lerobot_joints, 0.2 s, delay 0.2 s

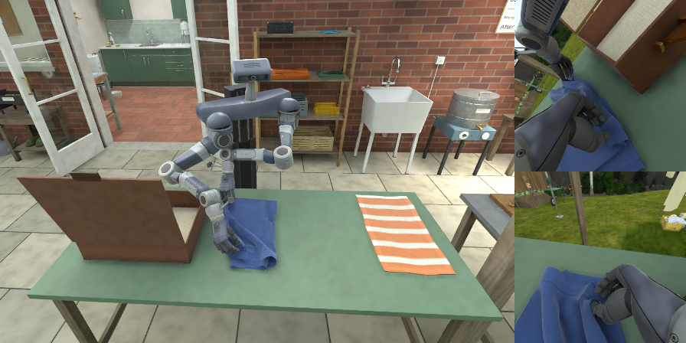R joints 93 61 -100 102 47 -43 72, 498 -355 853, 31 48 -82, 77 -63 -8, 16, tips 15 31 124, 21 62 125, 4 62 125, -13 61 121, -28 63 109. L joints -44 73 -96 88 37 -94 93, 172 -242 848, 7 10 -99, -77 63 1, 17, tips 15 -30 125, 21 -62 125, 4 -62 126, -13 -62 121, -27 -64 109. Torso joints 550. Base. Camera 1283 -701 1744, -74 43 -52, 51 86 -2
{"right_j1.pos": 92.7, "right_j2.pos": 61.2, "right_j3.pos": -100.0, "right_j4.pos": 102.2, "right_j5.pos": 46.6, "right_j6.pos": -43.3, "right_j7.pos": 71.5, "right_grip.pos": 17, "right_thumb_x.pos": 14.6, "right_thumb_y.pos": 30.8, "right_thumb_z.pos": 124.3, "right_index_x.pos": 20.8, "right_index_y.pos": 61.8, "right_index_z.pos": 125.4, "right_middle_x.pos": 3.9, "right_middle_y.pos": 62.0, "right_middle_z.pos": 125.2, "right_ring_x.pos": -12.7, "right_ring_y.pos": 61.2, "right_ring_z.pos": 121.5, "right_little_x.pos": -27.8, "right_little_y.pos": 62.7, "right_little_z.pos": 109.3, "left_j1.pos": -44.4, "left_j2.pos": 72.7, "left_j3.pos": -95.8, "left_j4.pos": 87.9, "left_j5.pos": 36.9, "left_j6.pos": -93.6, "left_j7.pos": 93.2, "left_grip.pos": 18, "left_thumb_x.pos": 14.9, "left_thumb_y.pos": -29.9, "left_thumb_z.pos": 124.5, "left_index_x.pos": 20.8, "left_index_y.pos": -61.8, "left_index_z.pos": 125.2, "left_middle_x.pos": 4.0, "left_middle_y.pos": -62.2, "left_middle_z.pos": 125.6, "left_ring_x.pos": -12.5, "left_ring_y.pos": -62.0, "left_ring_z.pos": 121.4, "left_little_x.pos": -27.4, "left_little_y.pos": -63.9, "left_little_z.pos": 109.3, "t1.pos": 549.8, "forward.pos": 0.0, "left.pos": 0.0, "turn_left.pos": 0.0}

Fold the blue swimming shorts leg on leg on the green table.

{"right_j1.pos": 92.5, "right_j2.pos": 61.5, "right_j3.pos": -99.8, "right_j4.pos": 101.5, "right_j5.pos": 47.5, "right_j6.pos": -43.0, "right_j7.pos": 70.8, "right_grip.pos": 29, "right_thumb_x.pos": 14.7, "right_thumb_y.pos": 24.3, "right_thumb_z.pos": 124.2, "right_index_x.pos": 21.1, "right_index_y.pos": 68.9, "right_index_z.pos": 125.7, "right_middle_x.pos": 3.9, "right_middle_y.pos": 69.8, "right_middle_z.pos": 125.4, "right_ring_x.pos": -12.7, "right_ring_y.pos": 69.9, "right_ring_z.pos": 121.3, "right_little_x.pos": -27.8, "right_little_y.pos": 71.9, "right_little_z.pos": 109.3, "left_j1.pos": -43.7, "left_j2.pos": 72.3, "left_j3.pos": -95.5, "left_j4.pos": 89.0, "left_j5.pos": 36.4, "left_j6.pos": -93.1, "left_j7.pos": 94.0, "left_grip.pos": 29, "left_thumb_x.pos": 15.0, "left_thumb_y.pos": -24.5, "left_thumb_z.pos": 124.4, "left_index_x.pos": 20.8, "left_index_y.pos": -69.2, "left_index_z.pos": 125.2, "left_middle_x.pos": 4.1, "left_middle_y.pos": -69.5, "left_middle_z.pos": 125.5, "left_ring_x.pos": -12.6, "left_ring_y.pos": -69.7, "left_ring_z.pos": 121.4, "left_little_x.pos": -27.8, "left_little_y.pos": -71.7, "left_little_z.pos": 109.3, "t1.pos": 549.8, "forward.pos": -0.1, "left.pos": 0.2, "turn_left.pos": 0.0}
